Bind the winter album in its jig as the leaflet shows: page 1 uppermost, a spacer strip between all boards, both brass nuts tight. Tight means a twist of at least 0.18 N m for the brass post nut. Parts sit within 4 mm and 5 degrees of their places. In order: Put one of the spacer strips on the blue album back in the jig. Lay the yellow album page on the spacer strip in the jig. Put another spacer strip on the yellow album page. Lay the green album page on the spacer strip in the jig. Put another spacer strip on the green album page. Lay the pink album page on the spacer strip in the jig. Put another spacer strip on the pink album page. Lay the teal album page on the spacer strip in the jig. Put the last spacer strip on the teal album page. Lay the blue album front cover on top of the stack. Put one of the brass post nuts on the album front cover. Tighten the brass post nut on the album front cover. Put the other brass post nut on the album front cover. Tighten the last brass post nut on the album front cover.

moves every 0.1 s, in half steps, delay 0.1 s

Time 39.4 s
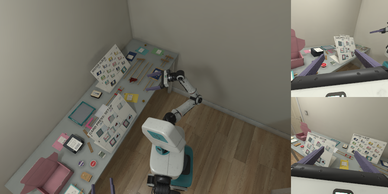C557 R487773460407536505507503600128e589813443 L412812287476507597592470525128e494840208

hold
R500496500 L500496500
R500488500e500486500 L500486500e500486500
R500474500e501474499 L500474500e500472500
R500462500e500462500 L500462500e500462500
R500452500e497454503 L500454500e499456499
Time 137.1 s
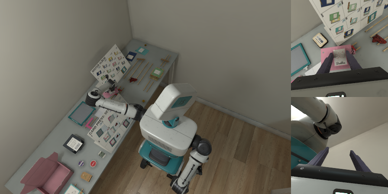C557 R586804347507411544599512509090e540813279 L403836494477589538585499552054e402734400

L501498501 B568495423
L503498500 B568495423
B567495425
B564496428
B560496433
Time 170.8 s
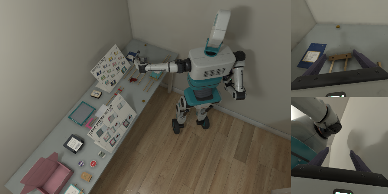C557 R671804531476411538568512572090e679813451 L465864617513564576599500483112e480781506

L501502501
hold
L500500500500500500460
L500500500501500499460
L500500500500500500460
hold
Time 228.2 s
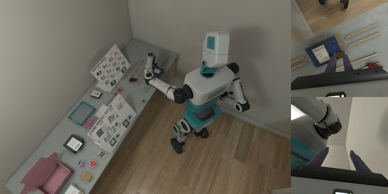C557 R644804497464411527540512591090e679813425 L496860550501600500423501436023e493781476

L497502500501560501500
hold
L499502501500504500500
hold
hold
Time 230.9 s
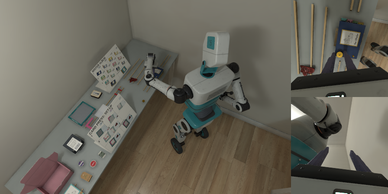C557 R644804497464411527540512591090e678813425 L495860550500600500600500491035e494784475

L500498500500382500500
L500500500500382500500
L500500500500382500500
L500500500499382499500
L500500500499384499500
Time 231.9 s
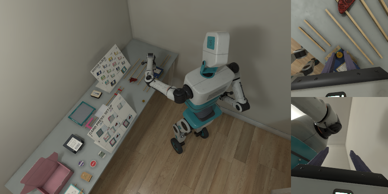C557 R644804497464411527540512591090e678813425 L495860550500600501447500585035e495788475

L500500500499410499465
L500500500499442499500
hold
L500500500500496500500
hold
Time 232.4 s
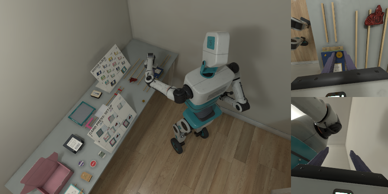C557 R644804497464411527540512591090e678813425 L495860550501600500410500543026e495789475

hold
hold
L499500501501524501500
L499500501501558501500
L499500501501586501500
L499500501501606501500
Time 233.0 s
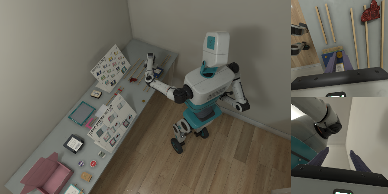C557 R644804497464411527540512591090e678813425 L495860550501600500426500567023e495788475

L500500500501616501500
L500500500501618501500
L500502500501618501500
L500502500501618501500
L500500500500618500500
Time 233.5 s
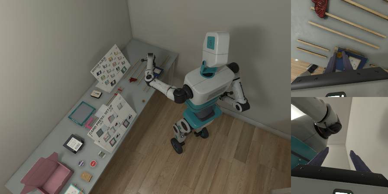C557 R644804497464411527540512591090e678813425 L495860551500600500514500599023e495786476

L499500499500618500500
L499500499500618500500
L499500499500618500500
L499502499500616500500
L499502499500616500500
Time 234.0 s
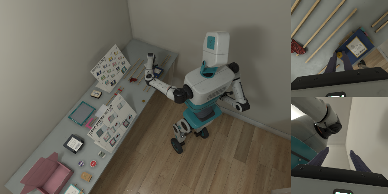C557 R644804497464411527540512591090e678813425 L495860551500600500595500531023e494784476

L499500499500618500500
L499500499500618500500
L499500499500618500500
L497500497500618500500
L497502497500618500500
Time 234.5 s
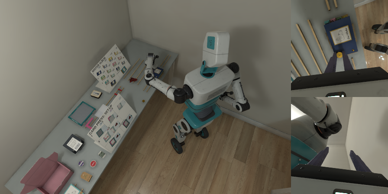C557 R644804497464411527540512591090e678813425 L496860551500600500570500429023e494783476

L497502500500618500500
L497502500500618500500
L497502500500618500500
L497502500501618501500
L497502500501616501500
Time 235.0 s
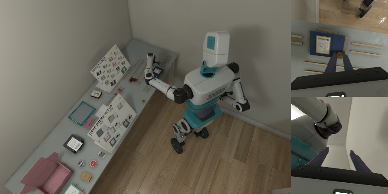C557 R644804497464411527540512591090e678813425 L496860550501600500467501406023e493782476

L497500500501606501500
L497500500501590501500
L497502500500558500500
L499500501500524500500
hold
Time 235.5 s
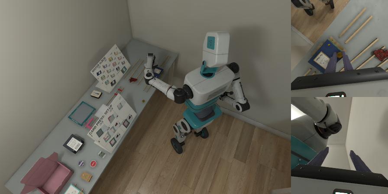C557 R644804497464411527540512591090e678813425 L496860550501600500407501464023e493781476

hold
L499500501501500501512
hold
hold
L497500500500498500500
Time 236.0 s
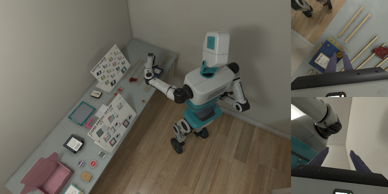C557 R644804497464411527540512591090e678813425 L496860550500600500406500467023e493781476

hold
L501500501
L501500501500490500500
L501500501500460500500
L500500500500428500500
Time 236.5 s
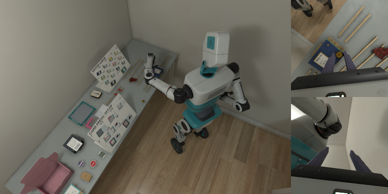C557 R644804497464411527540512591090e678813425 L495860550500600500407500463035e493781476

L500500500500404500500
L500500500500390500500
L500500500500384500500
L501500499500382500500
L501500499501382499500
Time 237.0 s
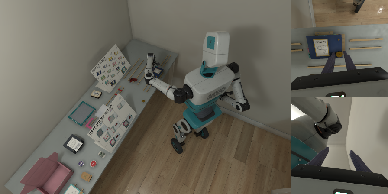C557 R644804497464411527540512591090e678813425 L495860551500600500470500405035e493782476

L500502500501382499500
L500500500499382499500
L500500500499382499500
L500500500500382500500
L500500500500382500500e501512499
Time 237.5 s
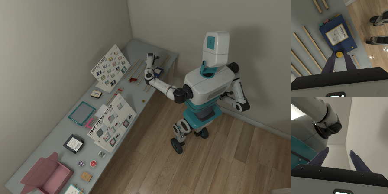C557 R644804497464411527540512591090e678813425 L495860550500600500573500431035e494783476

L500500500500382500500
L500500500500382500500
L499500501500382500500
L500500500500382500500
L500500500500382500500
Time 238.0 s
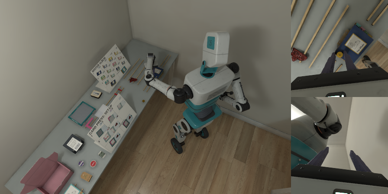C557 R644804497464411527540512591090e678813425 L495860550500600500594500535035e494785475

L500500500500382500500
L500500500500382500500
L501500501499382499500
L500500500499382499500
L500500500500384500500
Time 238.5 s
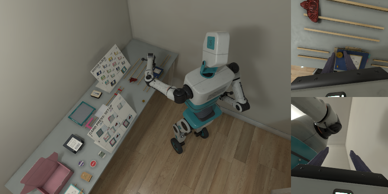C557 R644804497464411527540512591090e678813425 L495860551501600500510500600035e494787475

L499500499500384500500
L499500499500386500500
L500500500500400500500
L501500501499424499465
L500500500499460499500
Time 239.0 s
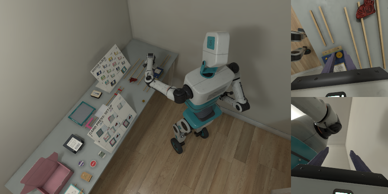C557 R644804497464411527540512591090e678813425 L495860550500600501419499558035e495788475

hold
hold
hold
hold
L499500501500510500500
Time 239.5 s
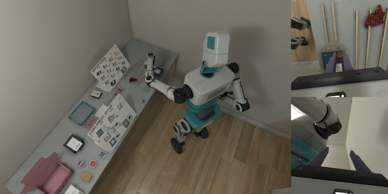C557 R644804497464411527540512591090e679813425 L495860550501600500410501543023e495789475

L499500501501540501500
L499502501501572501500
L499502501500598500500
L500502500501612501500
L500502500501616501500
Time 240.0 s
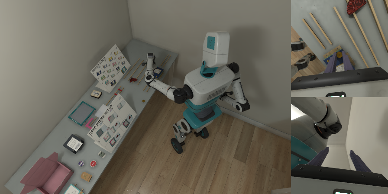C557 R644804497464411527540512591090e678813425 L495860550501600500450500586023e495788475

L500502500501618501500
L500502500501618501500
L500502500501618501500
L499502499500618500500
L499502499500618500500
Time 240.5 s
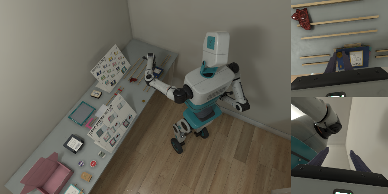C557 R644804497464411527540512591090e678813425 L495860551500600500555500584023e494786476

L499502499501618501500
L499502499500618500500
L499502499500618500500
L499502499500618500500
L499502499500618500500
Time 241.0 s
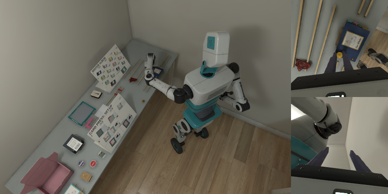C557 R644804497464411527540512591090e678813425 L496860551500600500599500488023e494784476

L499502499500618500500
L499502499501618501500
L497502497501618501500
L497500497499618501500
L497500500499620501500
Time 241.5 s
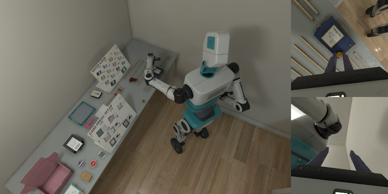C557 R644804497464411527540512591090e678813425 L496860551501600501534501406023e493783475

L497500500499622501500
L497500497500622503500
L497500497501622501500
L500502497499616501500
L500502497499602501500
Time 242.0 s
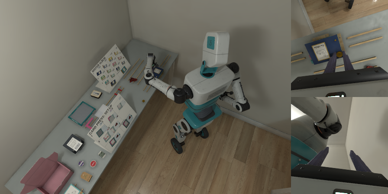C557 R644804497464411527540512591090e678813425 L495860551501600501431501428024e493782476

L500500497499578501500
L497500497499544501500
hold
hold
L497500497500502500512
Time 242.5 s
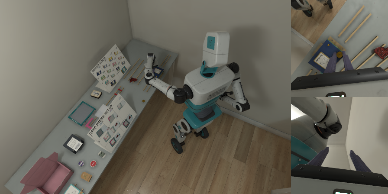C557 R644804497464411527540512591090e679813425 L496860551500600501406501466024e493781476

hold
hold
L497500497499500501500
L499500499
hold
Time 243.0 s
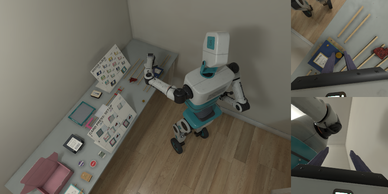C557 R644804497464411527540512591090e678813425 L495860550500600500406500466036e493781476

hold
L501498501500498500500
L500496500500492500500
L501490499500480500500
L500484497500466500500
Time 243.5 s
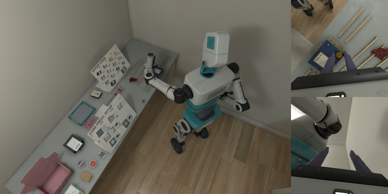C557 R644804497464411527540512591090e678813425 L495859550500600500408500462036e493781476

L499478492500448500500
L498474485500430500503
L494474473499416499500
L492474464499406499504
L488478447500400500500
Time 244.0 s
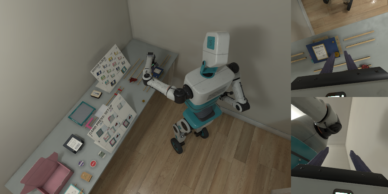C557 R644804497464411527540512591090e678813425 L495853546500600500447500415040e489779472

L485484433500400500500
L480492420500400497500
L475496411500398497500
L473500404499398499503
L473502401499398499500
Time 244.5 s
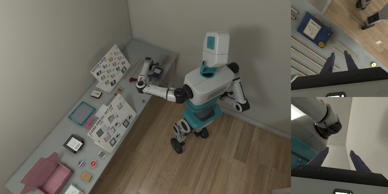C557 R644804497464411527540512591090e679813425 L489850525500600501538501408043e477778453

L472504403499398499500
L470506404499400499500
L473508407499400499500
L475508411500398497500
L474512415500398497500
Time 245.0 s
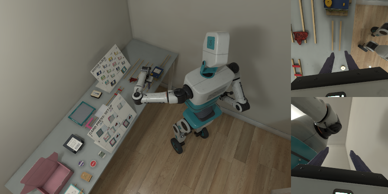C557 R644804497464411527540512591090e679813425 L482851499499600501597501478043e471777427

L474516418499400499500
L477518426499408499500
L479520436499418499500
L483522447499434499500
L485520457499450499500
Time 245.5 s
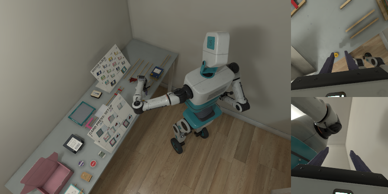C557 R644804497464411527540512591090e679813425 L476856479500600501581499559043e473775406

L488512471500468500500
L493508483500482500500
L498504493499492501500
hold
hold
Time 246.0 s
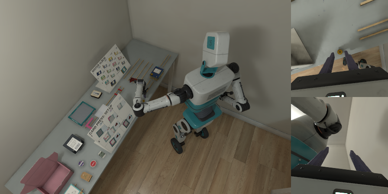C557 R644804497464411527540512591090e679813425 L474858473500600500565500576043e474773400

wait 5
L499500501
hold
hold
L501508499
L503518500
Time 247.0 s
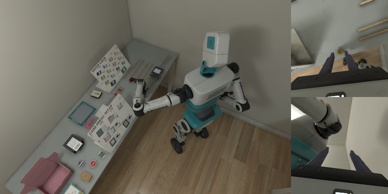C557 R644804497464411527540512591090e678813425 L473858474500600500566500575043e474773400

L503534500
L503546500
L501538501
L501524501
L500510500501500499500
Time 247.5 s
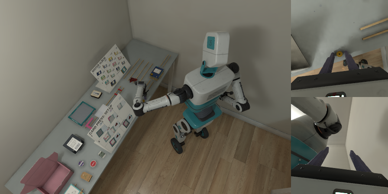C557 R644804497464411527540512591090e678813425 L474867474500600500566500575043e474776402

hold
hold
L500500500500500500460
L500500500500500500460
L500500500500500500460
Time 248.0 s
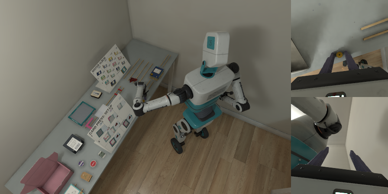C557 R644804497464411527540512591090e678813425 L474868474501600501566499575043e474776402

L500500500500500500461
hold
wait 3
L500490500
L500478500
L499452501500498500500
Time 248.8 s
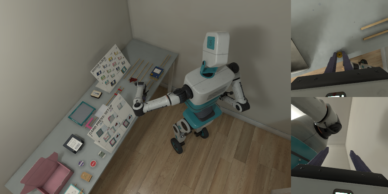C557 R644804497464411527540512591090e678813425 L474868474501600501566499575023e474776402

L503432505500496500500
L510428519499484499500
L519438536499470499500
L531462562497452500500
L539486583499436501500e487520584
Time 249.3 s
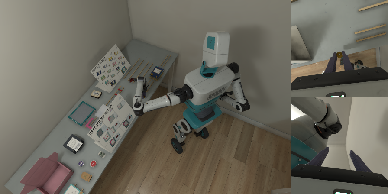C557 R644804497464411527540512591090e678813425 L476852478501600501556499583023e473774403

L544498595500428500500e490518598
L547500598500424500500
L550500598500424500500
L548500599501422501500
L547500598501422501500
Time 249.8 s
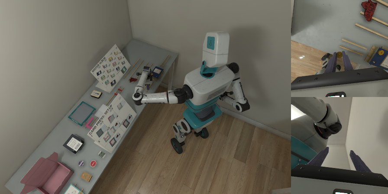C557 R644804497464411527540512591090e679813425 L488850503501600499493501600023e472780430

L548502596501424499500
L545506591501428499500
L539510583501434501500
L532516566501448501500
L524518548501462501500
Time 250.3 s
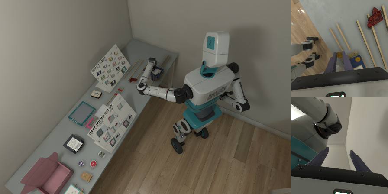C557 R644804497464411527540512591090e679813425 L500851528501600500431501572023e480785456

L513516528501478501500
L506510514501488501500
L503504505
hold
hold
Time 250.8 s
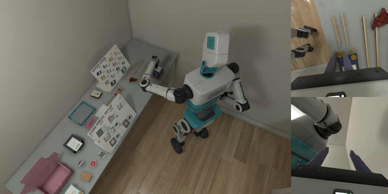C557 R644804497464411527540512591090e679813425 L504855536500600500417500556023e485787463

hold
hold
L503500508499498499500
L510502519
L520506534500496500500
L525510541501494501500
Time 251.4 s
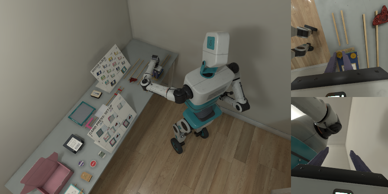C557 R644804497464411527540512591090e679813425 L505855538501600499417501555023e486787465

L517514526
L506516508
L500516500
L500512500
hold
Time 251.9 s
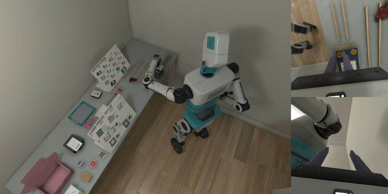C557 R644804497464411527540512591090e679813425 L509859543500600500416500554023e490788470

L500502500
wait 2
L500502500500538500500
L499502501500578500500
L499502501500602500500
L499502501500612500500
